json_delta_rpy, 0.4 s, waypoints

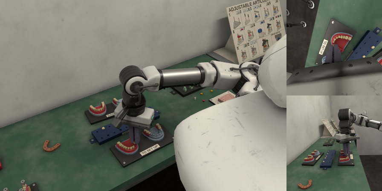R 577 146 53, 0 0 -100, 64 77 0, 3. Base. Camera -19 338 689, 75 -28 -60, -36 -93 -1

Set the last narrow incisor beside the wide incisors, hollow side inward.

{"arm": {"position": {"x": -0.9, "y": -1.2, "z": -5.6}, "rotation": {"roll": 4.8, "pitch": -4.0, "yaw": -0.2}, "grip": 0.00}}
